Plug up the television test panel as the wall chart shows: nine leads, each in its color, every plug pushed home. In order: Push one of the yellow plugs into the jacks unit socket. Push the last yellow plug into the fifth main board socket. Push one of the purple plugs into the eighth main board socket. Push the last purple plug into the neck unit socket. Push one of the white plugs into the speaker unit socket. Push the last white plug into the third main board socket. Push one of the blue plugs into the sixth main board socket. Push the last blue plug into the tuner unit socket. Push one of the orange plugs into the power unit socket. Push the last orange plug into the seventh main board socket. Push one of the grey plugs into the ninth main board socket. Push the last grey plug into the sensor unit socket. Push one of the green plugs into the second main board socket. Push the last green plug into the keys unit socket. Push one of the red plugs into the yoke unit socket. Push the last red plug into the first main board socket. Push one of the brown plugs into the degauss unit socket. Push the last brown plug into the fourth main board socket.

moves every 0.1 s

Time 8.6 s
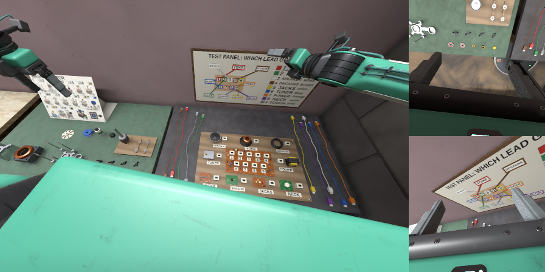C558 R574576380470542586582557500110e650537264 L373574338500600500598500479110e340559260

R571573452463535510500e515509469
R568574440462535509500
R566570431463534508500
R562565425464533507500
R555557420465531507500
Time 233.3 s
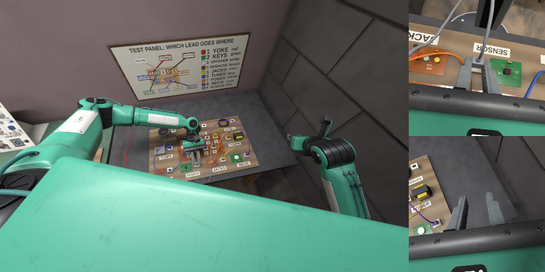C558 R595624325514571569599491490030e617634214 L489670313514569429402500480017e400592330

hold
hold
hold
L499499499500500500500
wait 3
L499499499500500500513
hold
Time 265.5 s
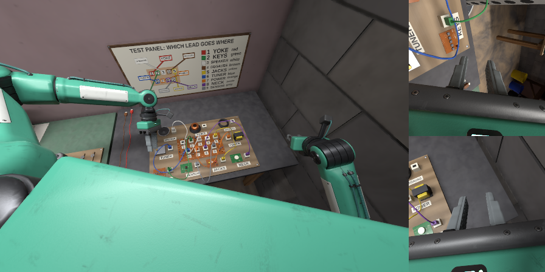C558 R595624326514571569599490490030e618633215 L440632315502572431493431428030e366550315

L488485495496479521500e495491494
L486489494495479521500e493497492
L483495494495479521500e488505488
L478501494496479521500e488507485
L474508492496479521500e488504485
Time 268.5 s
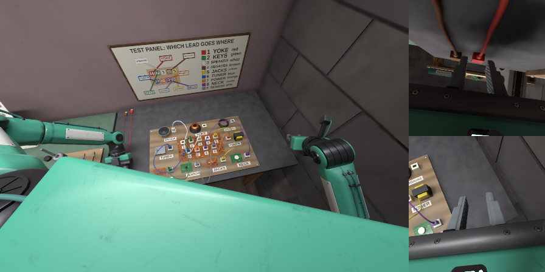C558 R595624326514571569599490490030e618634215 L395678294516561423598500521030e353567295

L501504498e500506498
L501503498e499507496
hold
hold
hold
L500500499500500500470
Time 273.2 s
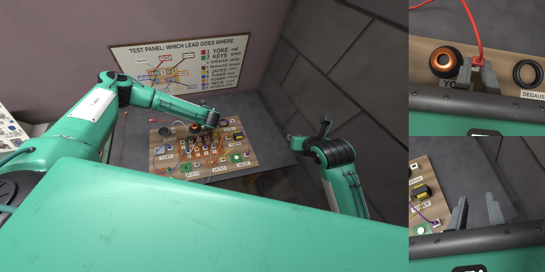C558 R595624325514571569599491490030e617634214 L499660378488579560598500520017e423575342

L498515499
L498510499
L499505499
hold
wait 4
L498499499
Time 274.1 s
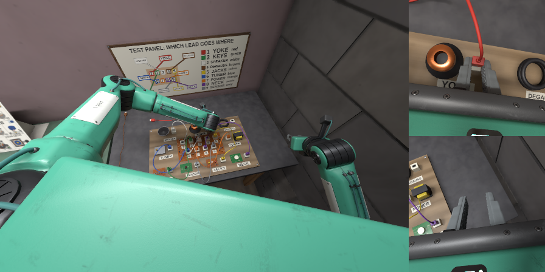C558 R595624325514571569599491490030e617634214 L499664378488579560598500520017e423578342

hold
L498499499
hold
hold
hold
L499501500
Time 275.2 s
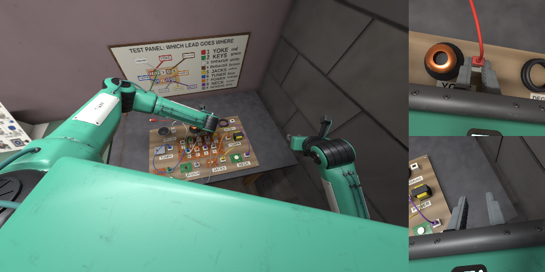C558 R595624325514571569599491490030e617634214 L498667378488579560598500520017e423580341

L499504499e503501500
L499504499e502501500
L500505499
L500505499
L500507500
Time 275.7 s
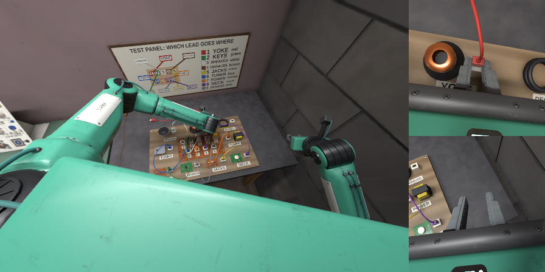C558 R595624326514571569599491490030e617634215 L498669379487578561598501520017e425581342

L500510500
L500512500
L500500500499500500500
L499500500498500499500
hold
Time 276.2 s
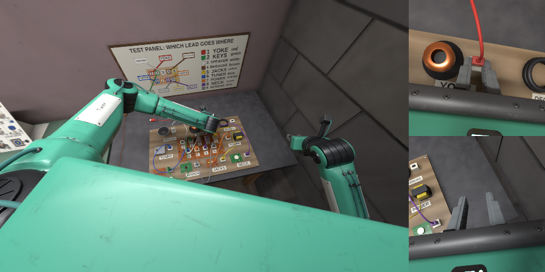C558 R595624326514571569599491490030e617634214 L499669378487579560598501520017e424581341

L498500500
hold
hold
L499499500500501500500
hold
L499498500
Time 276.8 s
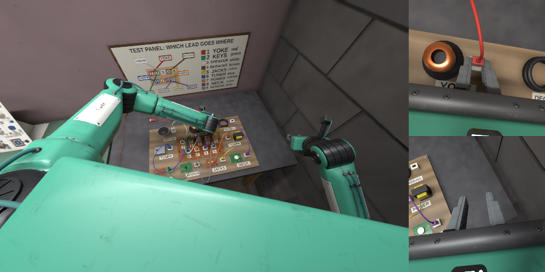C558 R595624326514571569599491490030e617634214 L499669378488579560598500519017e424581341

hold
hold
hold
hold
L499500499
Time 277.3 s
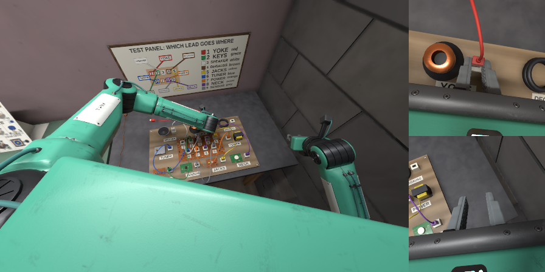C558 R595624325514571569599491490030e617634214 L499668378488579560598500519017e424581341

L499501499
hold
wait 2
L499499500
L499498500
hold
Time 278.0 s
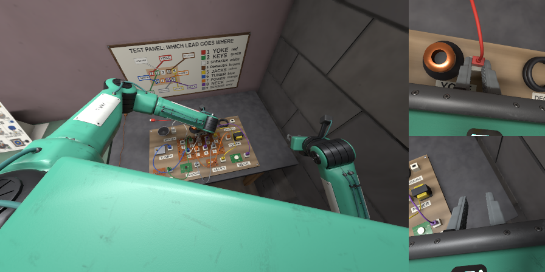C558 R595624326514571569599491490030e617634214 L499668378488579560598500519017e424581341

L499498500
L499500500
L499502499
L500504499
L500506499
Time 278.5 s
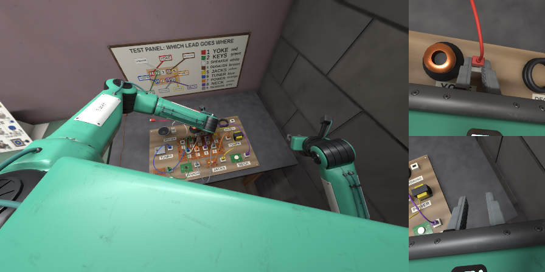C558 R595624326514571569599491490030e617634215 L499669379487578561598500520017e424581341

L500509499
L499511499
L499513499498500499500
L500500500498500500500
hold
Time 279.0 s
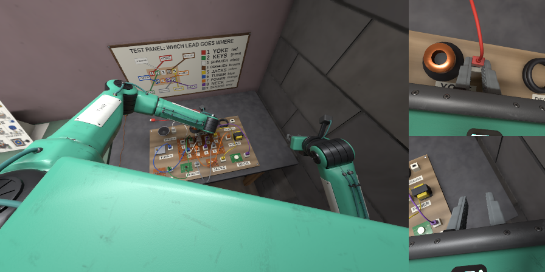C558 R595624326514571569599491490030e617634215 L499668379487578561598501520017e424582341

hold
hold
hold
hold
L499500498499500499500
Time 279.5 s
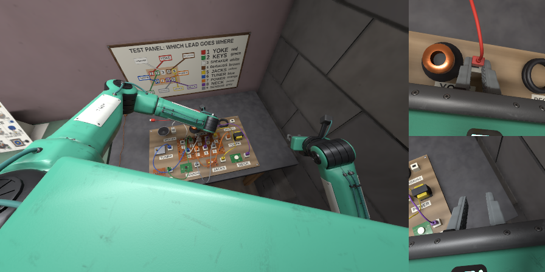C558 R595624325514571569599491490030e617634214 L499669379487578561598500520017e424582341

L499499498
hold
hold
L499499499
hold
hold
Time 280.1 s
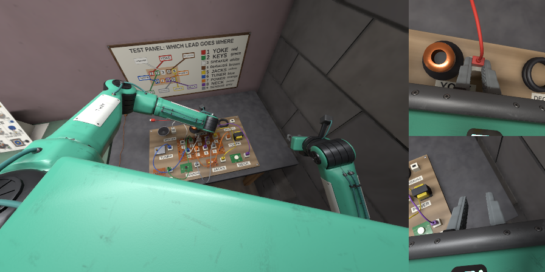C558 R595624326514571569599491490030e617634214 L499668378488579560598500520017e423582341

hold
hold
hold
hold
L499500499
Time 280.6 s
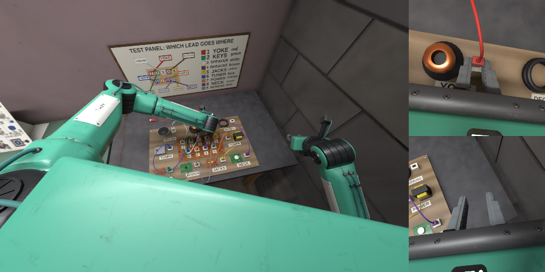C558 R595624325514571569599491490030e617634214 L499669378488579560598500520017e423582341

L499501499
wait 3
L499499500
L499498500
L499497500
L499498501
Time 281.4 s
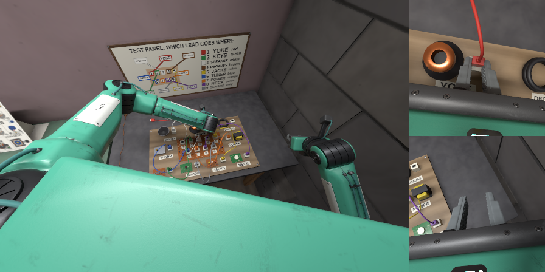C558 R595624326514571569599491490030e617634214 L499668378488579560598500520017e423582341

L499500500
L499503499
L500504499
L499506499
L499509499
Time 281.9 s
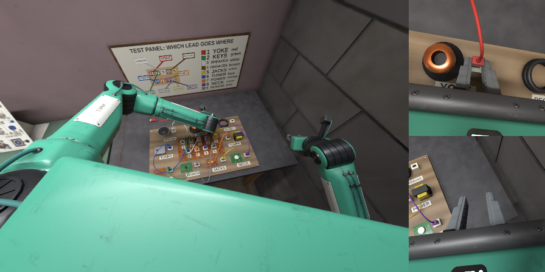C558 R595624326514571569599491490030e617634215 L499669379488578561598500520017e423582341

L499511499
L499513499
L499500500498500500500
hold
hold
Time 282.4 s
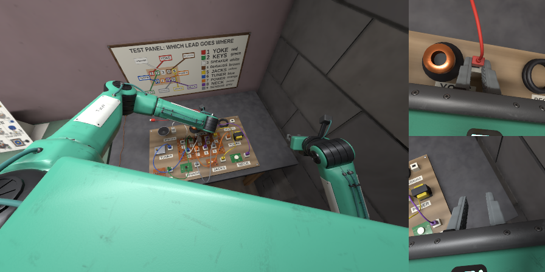C558 R595625326514571569599491490030e617634215 L499668379488579561598500520017e423582340

hold
hold
hold
L499500498
L499499498
hold
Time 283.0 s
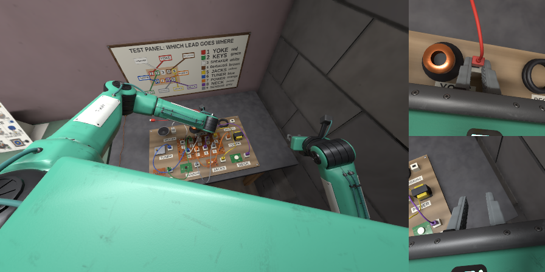C558 R595624325514571569599491490030e617634214 L498669379488579561598500520017e423582340

hold
hold
L499500499
L499501499
L499502499
L499503499
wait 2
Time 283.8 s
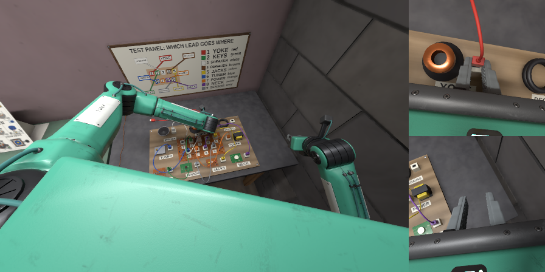C558 R595624326514571569599491490030e617634215 L499669379488578561598500520017e423583341

hold
L500503499
hold
L499502498
L498502498
L498502499
L498503500
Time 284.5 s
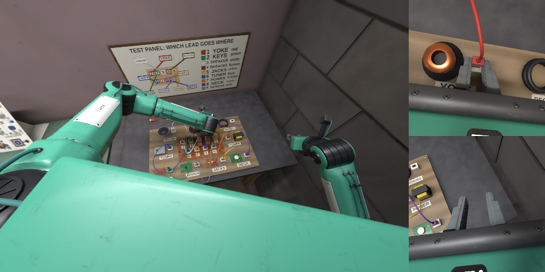C558 R595624326514571569599491490030e617634214 L498669379488578561598500520017e423583340

hold
L499502500
hold
L500503501
hold
L500502500499501500500
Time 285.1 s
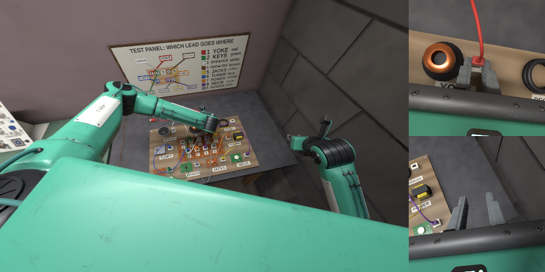C558 R595624326514571569599491490030e617634215 L499669379487579561598500520017e423583341

L501502499
hold
L500503498
L500502497
L500502496
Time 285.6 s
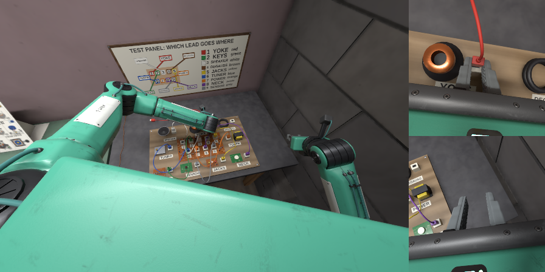C558 R595624326514571569599491490030e617634215 L499669379488578561598500520017e423583340

hold
L498502496
L498502498
L499502499
L499503499
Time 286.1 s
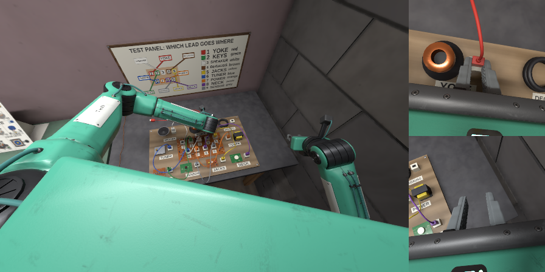C558 R595624325514571569599491490030e617634214 L499669378488579560598500519017e423583340

hold
L499503499
hold
L499504499
L499503499
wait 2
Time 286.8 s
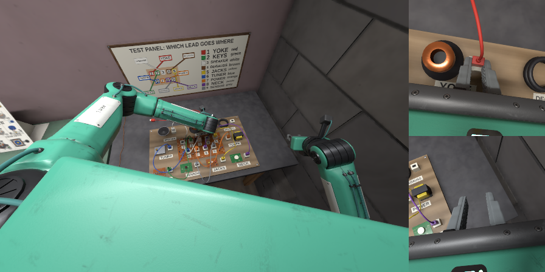C558 R595624326514571569599491490030e617634215 L499670378488579560598500520017e423584340

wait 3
L500503499
L499503498
L498502498
hold
L498503499
hold
L498502500
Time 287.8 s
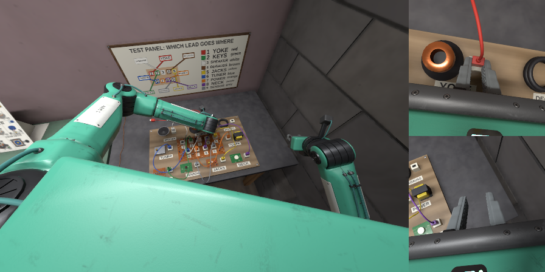C558 R595624326514571569599491490030e617634215 L499670378488579561598500519017e423584340

hold
L499503500
L500503501
L500503500
L500502499
hold
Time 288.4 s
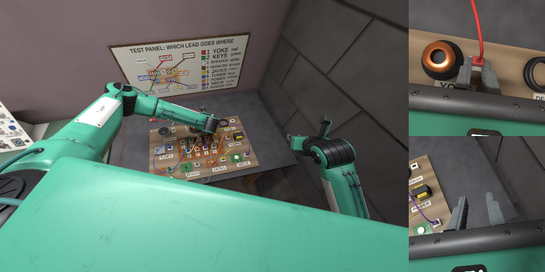C558 R595624326514571569599491490030e617634215 L499670379488579560598501520017e423584340

L501502499
L500502498
L500502497
hold
L499503496
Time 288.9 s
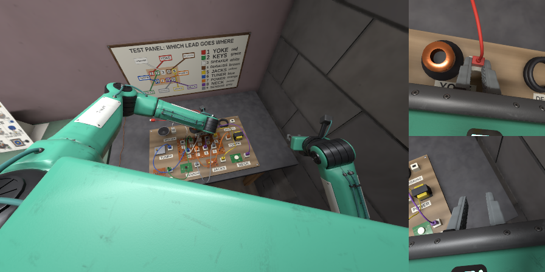C558 R595624326514571569599491490030e617634214 L499670378488579561598500520017e423584340

L498502496
hold
L498503497
L497503497
L496503497
hold
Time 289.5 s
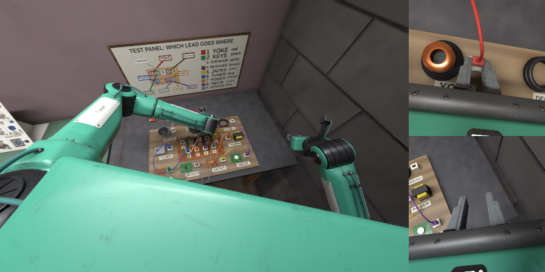C558 R595624325514571569599491490030e617634214 L498670378489578561598499519017e422584340

L496503499
L495503500
hold
L496503500
L497503501
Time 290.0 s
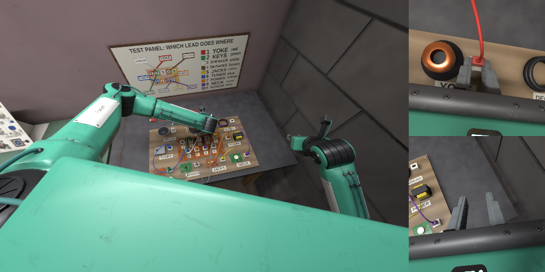C558 R595624326514571569599491490030e617634215 L498670378489579560598499519017e422584340

L497503502
L497503503
L498503503
L499503503
L500503503
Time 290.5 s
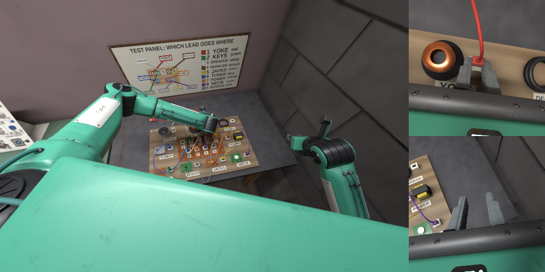C558 R595624326514571569599491490030e617634215 L499670379488579560598500519017e423584340

hold
L501503503
L502502502
hold
L500500500500500500500
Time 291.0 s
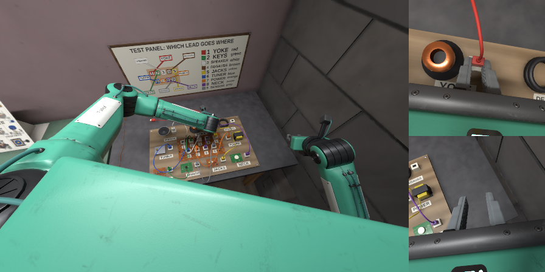C558 R595624326514571569599491490030e617634215 L499670379487579560598501520017e424584340

hold
hold
L500500500
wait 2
L500502500
L500504500
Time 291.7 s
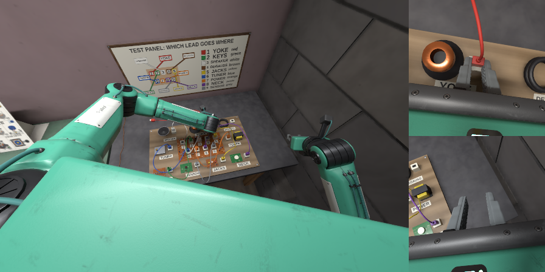C558 R595624326514571569599491490030e617634215 L499670378487579559598502520017e423584340

L500506500
L500508500
L500509500
L500510500
L500509500
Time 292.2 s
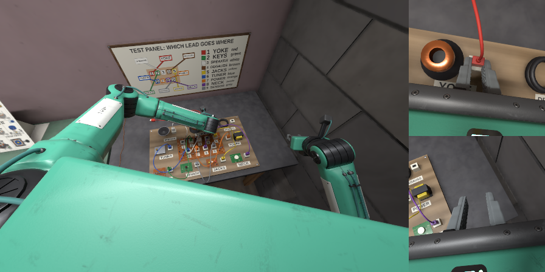C558 R595624326514571569599491490030e617634215 L499671379487579560598501520017e424585340

L500511500
L500513500
L500500500499500500500
hold
hold
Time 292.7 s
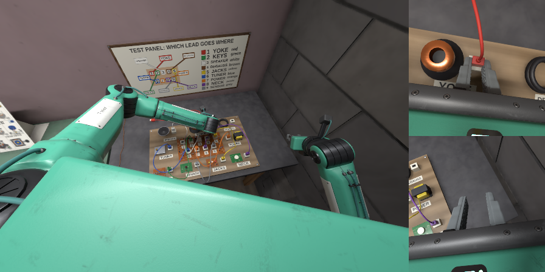C558 R595624326514571569599491490030e617634215 L499671378486579560598501520017e423586339

hold
hold
hold
hold
L500499500
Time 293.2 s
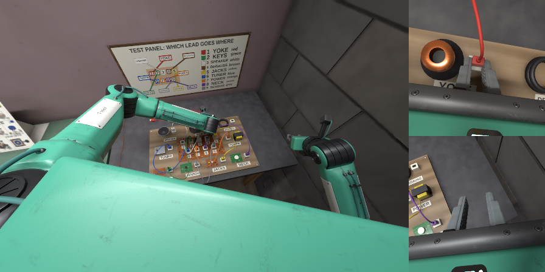C558 R595624326514571569599491490030e617634215 L499671378486579560598501521017e423586339

hold
hold
hold
L500499500500501500513
hold
hold
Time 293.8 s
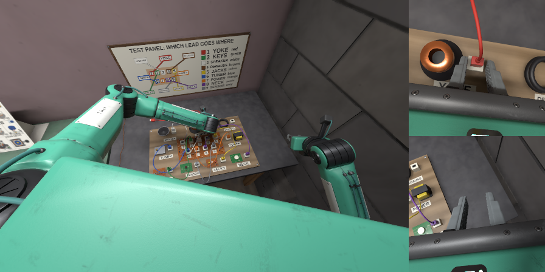C558 R595624325514571569599491490030e617634214 L499671378487579560598501520030e423585339

hold
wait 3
L499497498
L500494497
L501489494
L501482489
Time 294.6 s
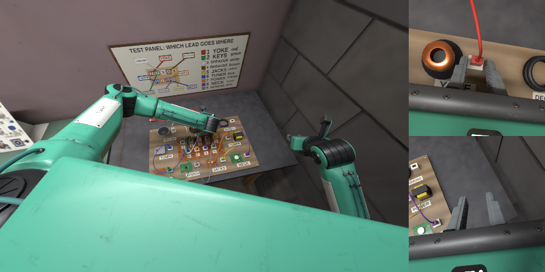C558 R595624325514571569599491490030e617634214 L499668377487579560598501520030e423585339

L502474485e497487504
L503466482e497483505
L501461482498501501500e495479505
L497458484495504504500e492476505
L492458490492508507500e489470505
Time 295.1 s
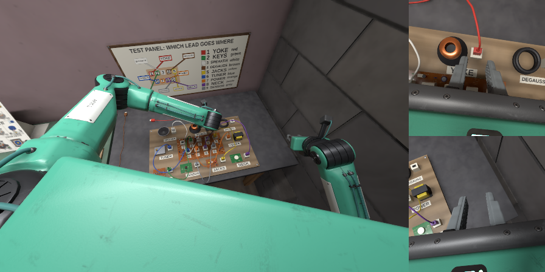C558 R595624325514571569599491490030e617634214 L500651369487581558599504517030e419575342

L486460496488512510500e486466504
L480463502485516513500e483465502
L475467506483518515500e482466500
L469473510482518516500e481470498
L462479512482518516500e480475496
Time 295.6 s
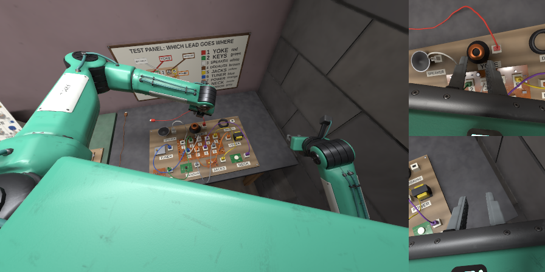C558 R595625325514571569599491490030e617634214 L489634370481590540595527485030e411558342

L454488515482519515500e478480494
L447494518482519515500e477484493
L442497520482519516500e479488492
L440498520482519516500e483491493
L443500520482518516500e489492495
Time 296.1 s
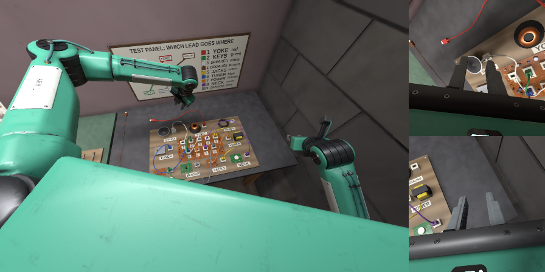C558 R595625325514571569599491490030e617634214 L462630380465592519573539444030e399550338

L446503518482519516500
L453509516483519516500
L458516514483519516500
L464527511482519516500
L469535510482519516500
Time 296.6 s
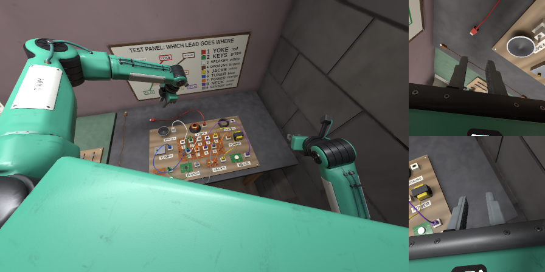C558 R595624325514571569599490490030e618634215 L438637389444583506537531413030e399551338

L472542509483520516500e527523510
L472546510483520516500e530526509
L474544509484518514500e525533505
L478540508486516512500e519539501
L483531505490513510500
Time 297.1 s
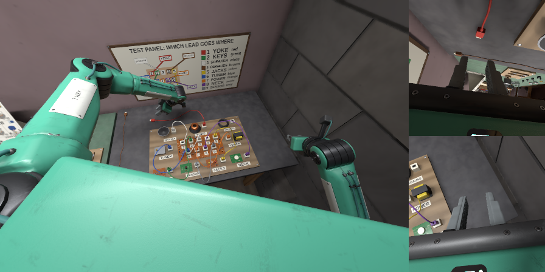C558 R595624325514571569599491490030e617634214 L423661394425565504499505400030e412569341

L489521503493509507500
L495511502496505504500
hold
hold
hold
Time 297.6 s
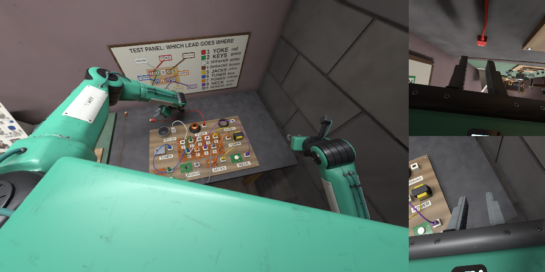C558 R595624325514571569599491490030e617634214 L421666395421562506492499400030e414572341

hold
hold
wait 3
L496503498
L491507497501499500500e495512496
L485513497501497500500e492519493
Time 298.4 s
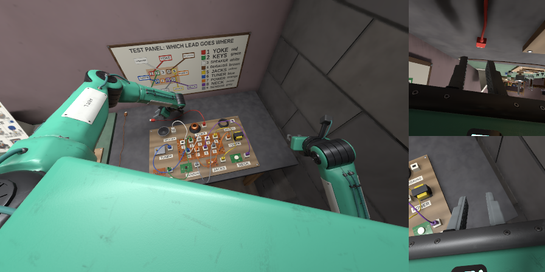C558 R595624325514571569599491490030e617634214 L419668395421562505493500400030e413573341

L480517497500496500500
L481519496500496500500
L485517497
L491513498500499500500
L495508499
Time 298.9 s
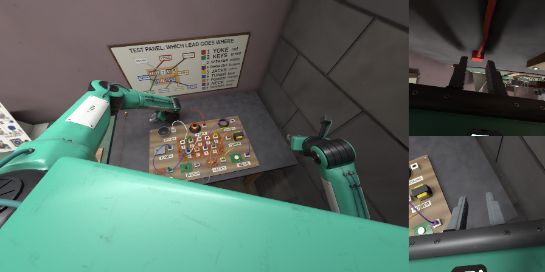C558 R595624325514571569599491490030e617634214 L411677394421562501499500400030e411581338

L498506499
L499505499
hold
L499501499
hold
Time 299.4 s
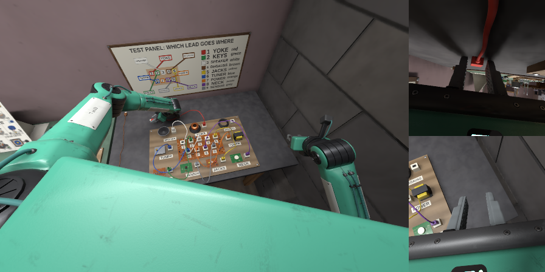C558 R595624325514571569599491490030e617634214 L411679394421562501499500400030e412583338

hold
hold
L499500499500500500470
hold
hold
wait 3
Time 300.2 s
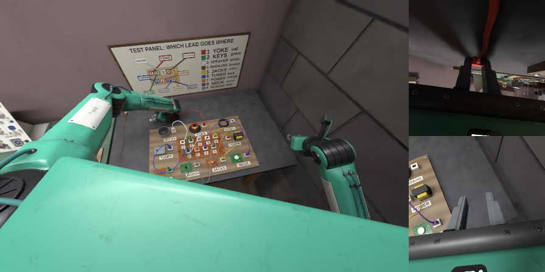C558 R595624325514571569599491490030e617634214 L411679394421561501498500400017e412583338

L500497498
L501492498
L503484498499501498500
L506477496497503496500
L510469493494505493500e481472501
